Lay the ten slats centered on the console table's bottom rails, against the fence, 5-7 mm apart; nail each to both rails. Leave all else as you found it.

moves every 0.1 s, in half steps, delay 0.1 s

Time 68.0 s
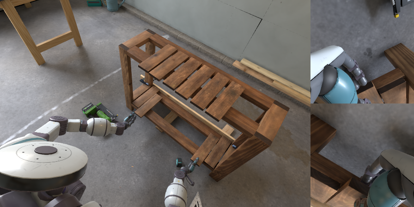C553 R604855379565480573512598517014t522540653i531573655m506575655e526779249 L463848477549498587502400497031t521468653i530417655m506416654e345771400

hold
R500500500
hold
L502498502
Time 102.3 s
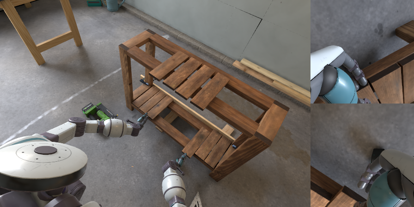C553 R577854382564513576494599489030t521533653i530583655m506583655e541762253 L492848477549498587508401493030t521467653i530417655m506418654e375774400

R501474486511528487500
R507472493513532487500
R505480494511524491500
R500490496507512495500
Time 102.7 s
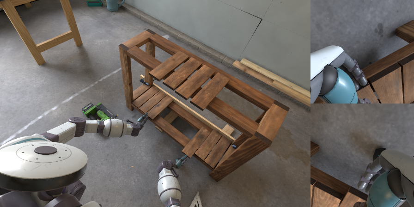C553 R577849379577503564500600495030t521533653i530583655m506583655e537767251 L493848477549498587508401493030t521467653i530417655m506417654e375774400

R500498498
hold
Lm499492502
R506502505498500498500
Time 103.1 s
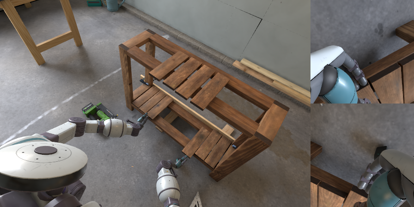C553 R578848378580499560502600498030t521533653i530583655m506583655e536769251 L493848477549498587508401493030t521467653i530417655m506417654e375774400

R517504510493500493500
R521504512493500493500 Lm499492503
R515502510
R513502511
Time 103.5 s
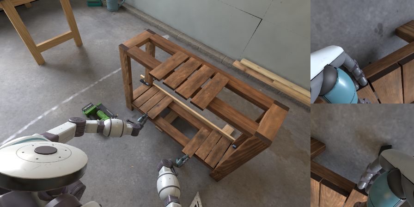C553 R581848380580499560506600495030t521533653i530583655m506583655e536769254 L493848477549498587508401493030t521467653i530417655m506417654e375774400

R516500520
R521500526 Lm499492504
R523500528
R521500526
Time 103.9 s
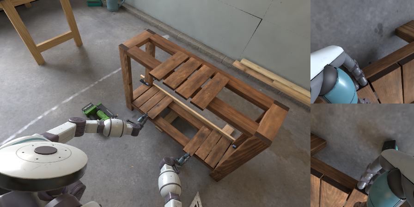C553 R585848384580499560506600495030t521533653i530583655m506583655e535769258 L492848477549498587508401493030t521467653i530417655m506417654e375774400

R521500526m499501500
R518502520
R509502509
hold
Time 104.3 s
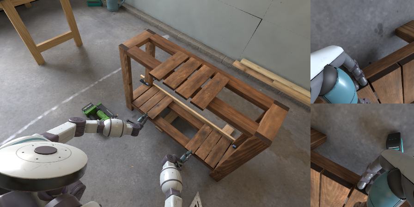C553 R589848389580499560506600495030t521533653i530583655m505583654e534768264 L492848477549498587508401493030t521467653i530417655m506417654e375774400

R500500500
Lm500491503
R500500498m501500500
R499500494498500498500
R501500490496500496500
R503502490493500491500
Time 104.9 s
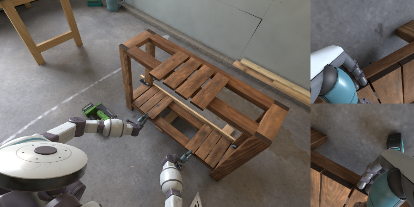C553 R589848388580499560506600494030t521533653i530583655m506584654e535768264 L493848477549498587508401493030t521467653i530417655m506417654e375774400

R509500489489500487500
R516500485485500484500
R517500490487500487500
R510502499
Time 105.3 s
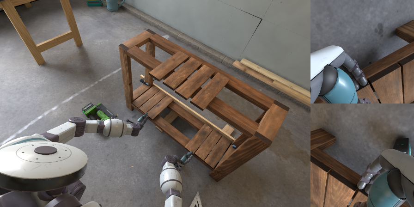C553 R591848386580496560515598487030t521533653i530583655m506584655e535768264 L493848477549498587508401493030t521467653i530417655m506417654e375774400

R507500507498500498500
R509500509498500498500 Lm499490504
R509500507
hold
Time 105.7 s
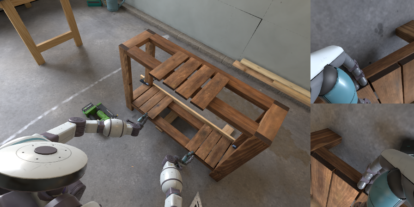C553 R593848386579495561519597483030t521533653i530583655m506584654e534768266 L493848477549498587508401493030t521467653i530417655m506417654e375774400

R500500500
R492502497502500502500
R488502501507500507500
R483502508513502513500
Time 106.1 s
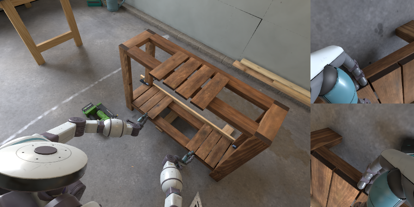C553 R593848387580495560518597484030t521533653i530583655m506584654e534768266 L492848477549498587508401493030t521467653i530417655m506417655e375774400

R483502512516500518500
R480504514516500520500
R487502511513500515500 Lm499490503
R493502507 L505500507
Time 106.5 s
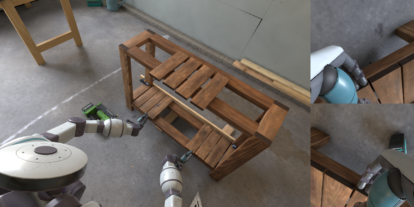C553 R589848389580498560506600494030t521533653i530583655m506584654e534769264 L492848477549498587508401493030t521467653i530417655m506417655e375774400

hold
hold
R500500500
R502500500498500498500
R506500499494500495500
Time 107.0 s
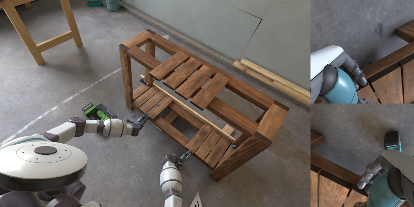C553 R588848390580499560503600497030t521533653i530583655m506584654e534769264 L492848477549498587508401493030t521467653i530417655m506417654e375774400

R508500499494500495500
R508502501
R507502507e503494512
R511502513
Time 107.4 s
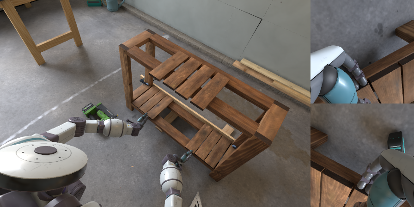C553 R589848389580499560506600494030t521533653i530583655m506584654e534769265 L492848477549498587508401493031t521467653i530417655m506416654e375774400

R511500513 Lm499491504
R509500509
hold
R504498504500500498500m499501501
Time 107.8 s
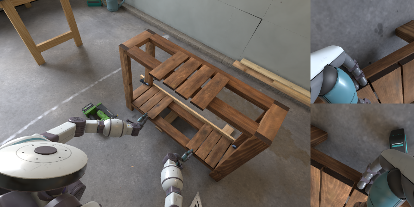C553 R591848391580499560506600494030t521533653i530583655m506583654e534768267 L492848477549498587508401493030t521467653i530417655m506417654e375774400

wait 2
Rm499502502
hold
R506498505
hold
R506498505502500500500m500503502
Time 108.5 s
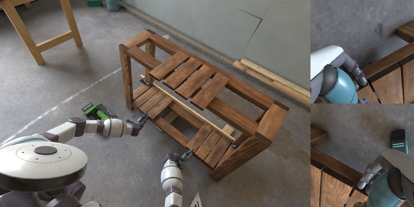C553 R591848391580499560506600493030t521533653i530583655m505582654e534768267 L492848477549498587508401493030t521467653i530417655m506417655e375774400

Lm500490503
Rm500504502
hold
hold
R500498500m500505503 L500500500
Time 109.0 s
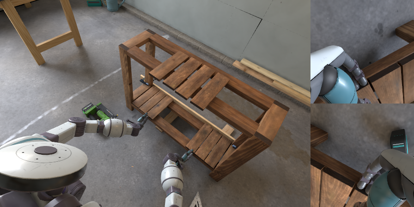C553 R591848391580499560506600494030t521533653i530583655m506582654e534768267 L493848477549498587508401493030t521467653i530417655m506417654e375774400

R496498496 L496500498
L496502498
R500500498 Lm499498501
Rm500501500 Lm499501500
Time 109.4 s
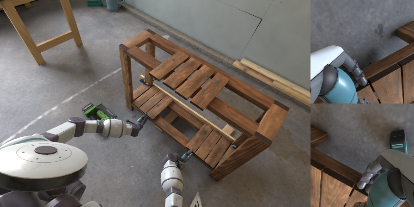C553 R591848391580499560506600494031t521533653i530583655m506586656e534768266 L492848476549497587507401493035t521467653i530417655m506408657e374774400

Rm500500499 Lm500503499
R496496496t500498500i500502500m500501499 L498494498t500502500i500498500m500502499
R478468476t500497500i500503500m500501499 L480466476t500503500i500497500m501502498
R458436458m500500499 L462434454m501502498e429478523
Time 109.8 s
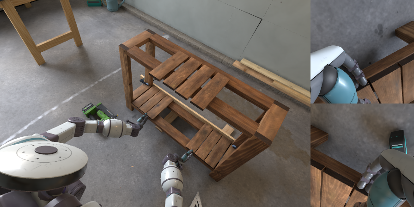C553 R590847390580498560506600494033t521532653i530584655m506586656e535768266 L491847476549497587507401493035t521468653i530416655m505411656e374774400

R452408459500498500500 L463408450500502500500m500502499
R457396470 L476396455500504498500
R463384486502496500500 L492386463498504498500m500501500
R468376499504494502500e535450467 L503376468498506498500
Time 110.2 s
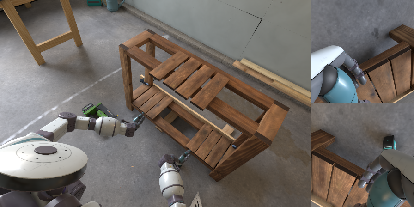C553 R580827382579499561506600494036t521530653i530586655m506586655e541762252 L485827465550498586507400494037t521470653i530414655m505413655e359768406

R471370507504494502500e536446480 L509370471498506498500
R471370507502494500500 L509370473498506496500
R471372507502494500500 L509372473498506496500
R471370507502494502500 L511372473500506498500e493454529
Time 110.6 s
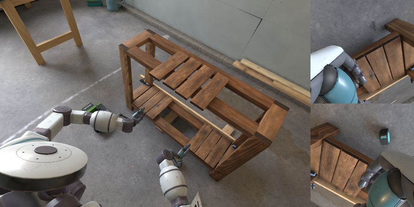C553 R573800383576499565504600496036t521530653i530586655m506586655e549751246 L487800458554499584505400496036t521470653i530414655m506413655e353759412

R471370505502494502500 L511372473500506498500
R471372507502494500500 L511372471498506498500
R471372507502494500500e524450504 L509372471498506498500
R469370507502494502500 L511370471498508498500
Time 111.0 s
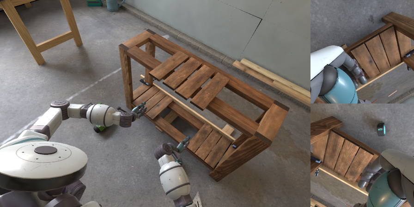C553 R568776384573500568503600497036t521530653i530586655m506586655e554741245 L488776453558499582503400496036t521470653i530414655m506413655e352750418

R471368507504494502500 L511372471498508498500
R471370507504494502500 L511370473498506496500
R471372507502494502500 L511372473498506496500
R473372509502494502500e518444524 L511372473498506498500
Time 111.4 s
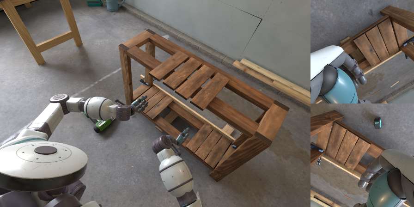C553 R560745385570500572501600499036t521530653i530586655m506586655e558731247 L491745445562499578501400498036t521470653i530414655m506413655e355741423

R479370512502494502500 L512372479498506498500
R487372513502494500500 L516372485
R496382518 L520380500500504500500
R508390523 L521390512500502500500
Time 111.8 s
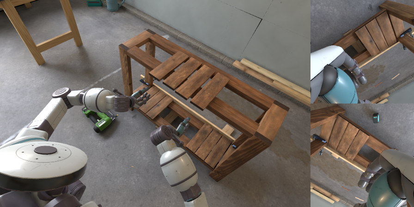C553 R555717387566500575500600500036t521530653i530586655m506586655e562719252 L494717441565499576500400499036t521470653i530414655m506413655e362730427

R516396526 L522396520
R522404524500500500500 L522404524
R515440516 L515442516
R505480507 L506480505
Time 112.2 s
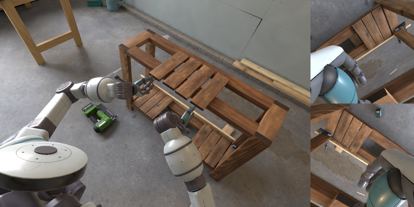C553 R558698392566500575500600500036t521530653i530586655m506586655e563709261 L498698445566500575500400500036t521470653i530414655m506413655e372719431

hold
L500502500
R504500502t500502500i499498500m500498500 L504502504t500499500i500502500m500502500
R523500526t500505500i499495500m500495500 L521502526t500495500i500505500m500506500
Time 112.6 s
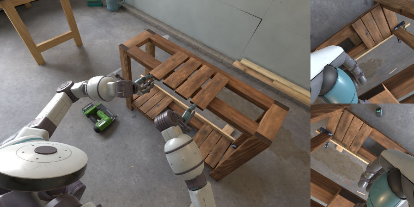C553 R559695393566500575500600500036t521530653i530586655m506586655e563708262 L499695445566500575500400500036t521470653i530414655m506413655e373718431

R543502551500498500500i500495500m500495500 L541502548
R554506562t500504500i500495500m500495500 L552504560t500496500i500505500m500506500
R552504558t500503500i500495500m500495500 L549502555t500496500i500505500m500506500
R531500535t500503500i500495500m500495500 L529498533i500505500m500506500
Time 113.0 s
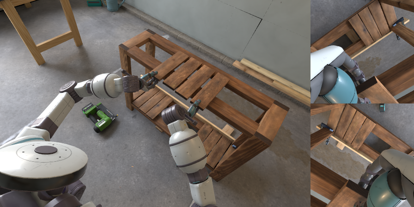C553 R568695403566500575500600500025t521535653i530580655m506580655e562708267 L507696456565500576500400500025t521465653i530420655m506420655e378718431

R509500511t500503500i500495500m500494500 Lt500496500i500505500m500506500
Rt500504500i500495500m500494500 Lt500496500i500505500m500500499
Rt500504500i500495500m500498500 Lt500496500i500506500
R500500500t500501500i500498500m500498499 Lt501496499i500504499m500504499
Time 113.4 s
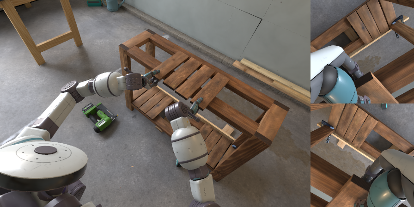C553 R571695406566500575500600500017t522538653i530575655m506575655e561708270 L510696458566500576500400499017t521462653i530424655m506424655e380717430

R500496500502500498500t501511497i500493497m500495497 L500498500502500498500t502485495i500511496m500509498
R495484493511500491500t502522493i500486494m500491496 L495484493511500489500t503474490i499517492m500512496
R489472487522500482500t503529489i499481492m501489495 L489472487522500480500t503471489i499519492
R484470480528500477500i499482493e506512460 L482468480526500477500t503470489m501511496
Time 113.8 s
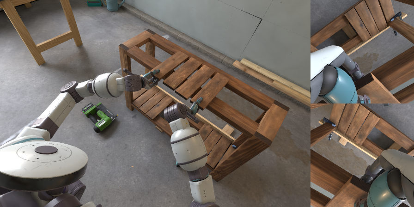C553 R570693405566493575504600505014t522539653i530573654m505573654e562708268 L509694458565492575495400494013t522461653i530427654m505427654e379718430

R477474474529500475500t503530488i499482493e504518458 L477474474529500475500m501509497e454520499
R466490462529500473500t503531488m500491497 L468490463529500475500
R453508449529500475500 L457508449529500475500i500517494
R444526436528498477500 L446528438529502475500
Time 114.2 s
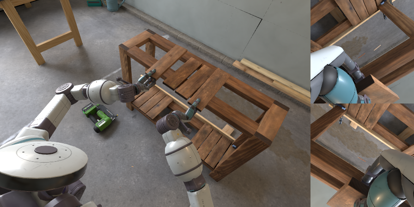C553 R565689400563470572520595523013t522538653i529572654m506572653e562713260 L504688452562469572480405477014t522462653i529428654m506428654e370722430

R439536431526498477500 L441540432527502475500
R439548431526500479500 L441548430524500478500
R440558434524500480500 L444560434524498480500
R446570440520502482500e481560450 L449570443522498482500
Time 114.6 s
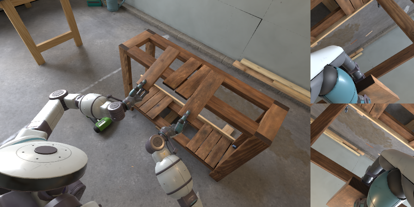C553 R551697383555446564535584542013t522538653i529572654m505572654e560724247 L490697436555445563464417459014t522462653i530428654m506428654e356734426

R451578447518502484500e478558456 L453578447518500484500
R454582453518502486500e476560459 L457582449516500483500
R456586453518500486500e470560463 L461584450516500485500
R458586456516500485500e469556465 L463586452515500487500
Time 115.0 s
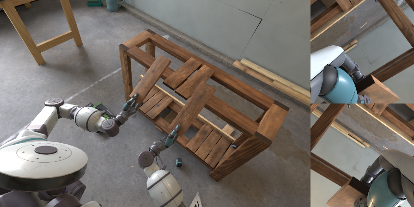C553 R540713372549433556544574551013t522538653i529572654m505572654e556737237 L480714424548432555455427449014t522462653i530428654m506428654e345747418

R458586456513502487500e469554469 L462586454513498487500
R458586458511502491500e471550473 L464586454511498489500
R458588460509500493500e470546475 L466586454509500493500
R461590464t502531488m501492497e472542477 L470590459t502468488i499516494e475532467
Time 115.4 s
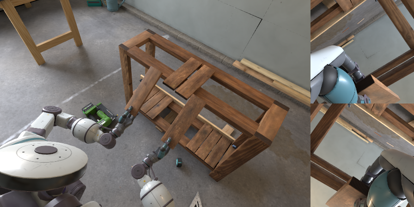C553 R531732362544425550549567556013t522538653i529572654m505572654e549748229 L472733413543425550450434443014t522462653i530428654m506428654e336757410

R467592469502500500500e472538481 L474592463e479530470
R476596479496500504500e475534487 L483594474496500504500e487528473
R487598493491500507500e478530496 L493598485489500509500e494524477
R497598508485500513500e484524502 L508598501485500513500e502520482
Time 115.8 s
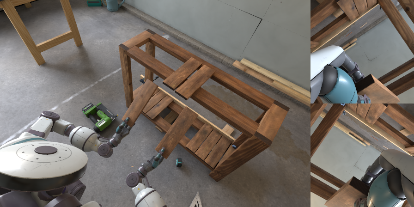C553 R525751356544426550549567556013t522539653i529572654m506572654e544756225 L467751407544425550451434444013t522461653i530428654m506428654e331764403

R508598517480500516500e487518509 L517596512482500516500e509518487
R516594524480500518500e493514511 L522594518480500518500e513514493
R517592526480500520500e494512516 L524592521478500518500e515512495
R521590530480500518500e494512519 L528590525480500518500e521512496
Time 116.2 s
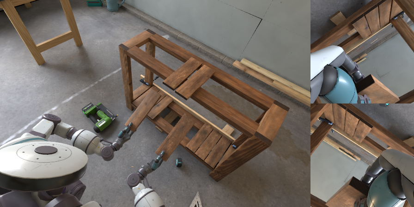C553 R527776361553441560539580545013t522539653i529572654m506572654e541761226 L471776410553440560460420455013t522461653i529428654m506428654e333768400

R527588535482500514500e494512523 L531588531484500517500e524512498
R536584542487500511500e495512530 L536584540487500511500e530512499
R539578548491500507500e494514536 L542578544491500507500e536512500
R545574553493500505500e492516539 L545574551493500505500
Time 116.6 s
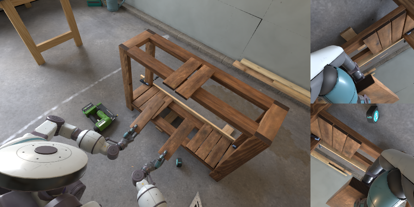C553 R534796369559454566530589535013t522539653i529572654m506572654e539764231 L479796417558453567469412465014t522462653i529428654m506428654e338771399

R547574555494500503500e490518543 L549574553495500506500
R549574553496500504500e489516545 L549574555496502504500
R549574553496498504500e489514547 L549572553496502504500
R549572555496498504500t501531488i501483494e487516551 L547572553496500504500
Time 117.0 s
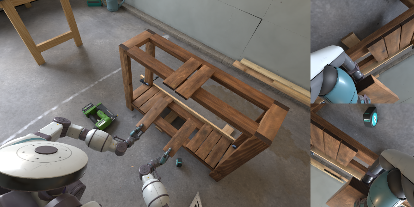C553 R544812381560458568528591532013t522539653i529572654m506572654e537768241 L489812429559457568472410468014t522462653i529428654m506428654e348774399

R549572555496500504500e484516555 L547572553496500504500
R547572555496500504500 L549572555496500504500
R547572553496500504500 L549572555496500504500
R547570553496498504500 L547570553496502504500
